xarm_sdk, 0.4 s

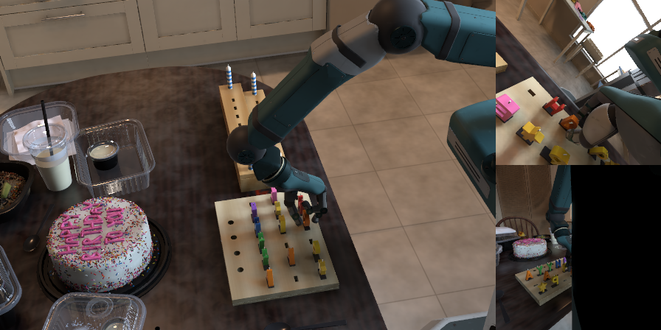R 144 470 47, -13 -1 -99, 0 -100 1, 8, tips 15 30 124, 15 64 125, 6 44 74. Base. Camera -832 689 1016, 77 -8 -63, -15 -99 -6
arm.set_servo_cartesian([144.4, 469.7, 46.9, 179.7, 7.3, 0.2])
arm.set_gripper_position(74)
arm.move_thumb(15.0, 30.3, 124.3)
arm.move_index(15.2, 63.5, 125.1)
arm.move_middle(6.0, 43.8, 73.8)
base.move(0.0, 0.0, 0.0)

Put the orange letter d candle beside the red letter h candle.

arm.set_servo_cartesian([144.4, 470.0, 44.7, 179.9, 7.2, 0.2])
arm.set_gripper_position(75)
arm.move_thumb(15.1, 30.7, 124.3)
arm.move_index(15.7, 63.6, 125.2)
arm.move_middle(5.9, 43.8, 73.4)
base.move(-0.2, 0.0, 0.0)
